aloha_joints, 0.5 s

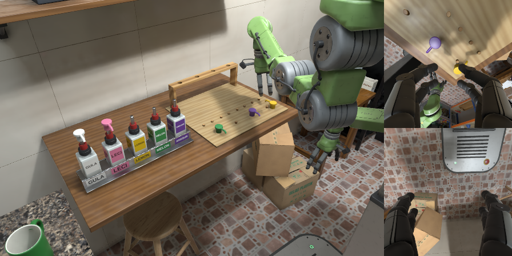R joints -3 -49 45 75 156 84 69, 252 -188 713, 0 0 -100, 0 100 0, 126, tips 18 -74 147, 18 74 147, -18 74 147, -18 -74 147. L joints -23 2 77 28 134 143 -71, 491 -24 1025, -13 -14 -98, 75 -66 0, 39, tips 18 28 146, 18 -28 146, -18 -28 147, -18 28 146. Torso joints 794. Base. Camera -244 773 1584, 70 -41 -58, -53 -85 -3
[-0.398, 0.033, 1.353, 0.486, 2.347, 2.501, -1.248, 0.31, 0.018, 0.028, 0.146, 0.018, -0.028, 0.146, -0.018, -0.028, 0.147, -0.018, 0.028, 0.146, -0.059, -0.859, 0.779, 1.312, 2.719, 1.461, 1.209, 1.00, 0.018, -0.074, 0.147, 0.018, 0.074, 0.147, -0.018, 0.074, 0.147, -0.018, -0.074, 0.147, 0.794, 0.000, 0.000, 0.000]

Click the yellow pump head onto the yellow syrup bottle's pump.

[-0.537, 0.157, 1.121, 0.504, 2.463, 2.340, -1.203, 0.31, 0.019, 0.027, 0.147, 0.018, -0.028, 0.146, -0.018, -0.028, 0.147, -0.018, 0.027, 0.147, -0.059, -0.860, 0.779, 1.312, 2.720, 1.461, 1.209, 1.00, 0.018, -0.074, 0.147, 0.018, 0.074, 0.147, -0.018, 0.074, 0.147, -0.018, -0.074, 0.147, 0.794, 0.000, 0.000, 0.000]
